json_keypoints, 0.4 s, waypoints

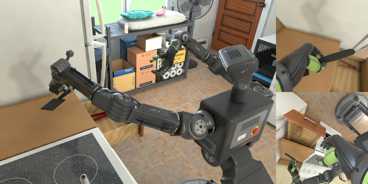R 460 141 361, 5 99 -15, -18 -14 -97, 45, tips 15 17 124, 21 77 125, 4 77 125, -12 78 122, -27 80 109. L 532 591 308, 18 -47 -87, -76 -62 18, 10, tips 15 -30 124, 15 -66 125, 6 -45 63, -10 -43 56, -22 -42 51. Camera -461 793 908, 72 -44 -54, -51 -86 1
{"right": {"points": [453.5, 23.0, 379.7, 465.8, 146.0, 392.8, 454.1, 136.7, 329.4], "thumb": [14.7, 17.0, 124.4], "index": [21.0, 77.1, 125.3], "middle": [4.0, 77.1, 125.2], "ring": [-12.4, 77.8, 121.8], "little": [-27.2, 79.9, 109.5]}, "left": {"points": [510.7, 647.2, 411.6, 520.6, 581.7, 310.4, 543.8, 600.7, 305.0], "thumb": [15.4, -30.1, 123.7], "index": [14.8, -66.4, 124.8], "middle": [6.4, -44.7, 62.9], "ring": [-10.1, -43.1, 56.1], "little": [-22.1, -41.5, 50.8]}}

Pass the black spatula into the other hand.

{"right": {"points": [459.9, 59.5, 381.4, 475.4, 181.2, 401.9, 462.9, 176.0, 338.1], "thumb": [14.7, 16.7, 124.5], "index": [21.0, 77.7, 125.2], "middle": [4.0, 76.9, 124.9], "ring": [-12.5, 77.6, 121.8], "little": [-27.2, 79.7, 109.5]}, "left": {"points": [522.9, 504.1, 449.3, 504.3, 434.3, 353.0, 523.3, 438.4, 348.4], "thumb": [16.3, -42.8, 119.8], "index": [16.8, -53.6, 121.0], "middle": [6.4, -44.8, 62.9], "ring": [-10.2, -43.3, 56.0], "little": [-21.8, -41.5, 50.7]}}
